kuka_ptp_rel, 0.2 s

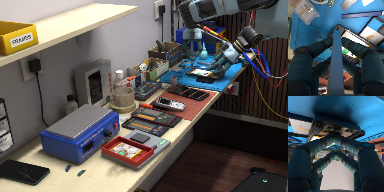R joints 18 44 -70 122 3 -49 -49, 378 -23 41, 54 47 -70, -66 75 -1, 0, tips 17 -8 128, 19 1 126, -19 5 129, -19 -5 129. L joints 69 -4 -84 52 -111 92 -81, 492 -15 80, -10 13 -99, -73 -68 -2, 7, tips 19 13 131, 19 -10 131, -19 -4 129, -19 6 131. Torso joints 691. Base. Camera -528 1255 645, 66 -62 -42, -70 -71 -5

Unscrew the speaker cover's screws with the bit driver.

R: GRIP(0.2)
L: PTP_REL {A1 -1.68, A2 0.30, A3 3.96, A4 -0.64, A5 0.14, A6 -0.17, A7 22.16}
L: GRIP(0.0)
